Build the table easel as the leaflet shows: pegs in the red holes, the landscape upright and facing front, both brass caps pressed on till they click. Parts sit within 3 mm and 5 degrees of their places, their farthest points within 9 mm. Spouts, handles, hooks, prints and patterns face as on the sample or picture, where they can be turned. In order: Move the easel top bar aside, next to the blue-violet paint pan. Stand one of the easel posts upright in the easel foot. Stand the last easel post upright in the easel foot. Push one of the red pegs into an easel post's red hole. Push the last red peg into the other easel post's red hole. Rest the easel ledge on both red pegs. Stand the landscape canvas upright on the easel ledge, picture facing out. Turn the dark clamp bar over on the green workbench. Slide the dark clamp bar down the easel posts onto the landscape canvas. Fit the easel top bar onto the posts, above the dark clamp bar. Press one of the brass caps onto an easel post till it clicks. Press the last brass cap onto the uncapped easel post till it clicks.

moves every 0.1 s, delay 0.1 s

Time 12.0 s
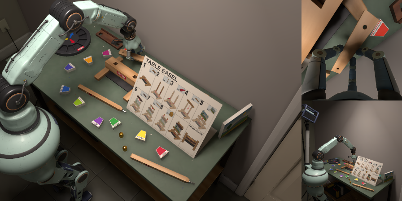C554 R472806542513598513544483588029t500469647i514511644m486511644e414692485

R453483500506508497500t500515495i506493500
R450488497505508499500
R448492495504507501500t500513496i497495498m503495498
R447495494504506502500m504495497
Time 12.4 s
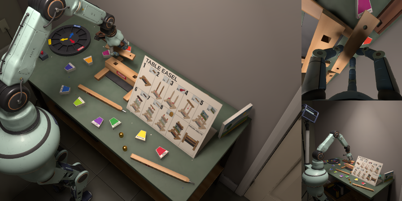C554 R452798543520596521553471580030t500469647i515512644m485511644e401677481

R448498494504507504500
R447500494503507505500
R448503494502507506500
R448505493502507507500
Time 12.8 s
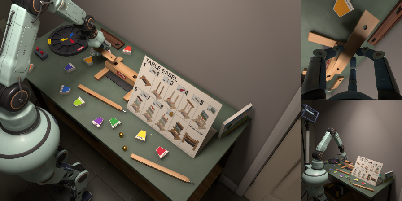C554 R429797540519595525562469572029t500469647i514512644m487512643e390669478

R449508493501507507500
R449511494498507508500
R448514494495508508500t500513496m501494499
R449515493494508507500
